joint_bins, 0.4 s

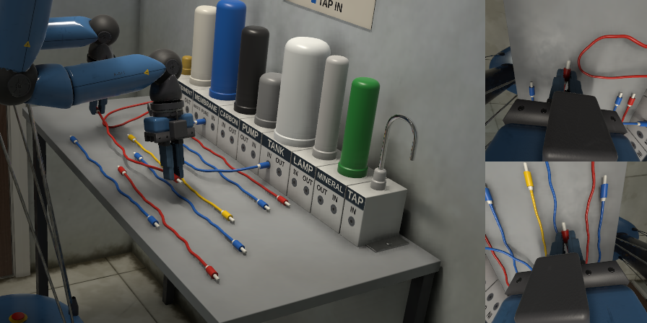R joints -4 -21 116 -15 -95 88, 309 -256 65, 2 -26 -97, -100 -9 0, 12. L joints -20 -18 114 -15 -99 103, 316 189 65, 4 25 -97, 100 -10 1, 12. Torso joints 737. Base. Camera -358 -1495 684, 52 77 -38, 84 -53 9

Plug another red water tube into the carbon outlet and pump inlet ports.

136 138 145 132 122 40 0 120 141 142 128 121 55 0 128 128 128 128
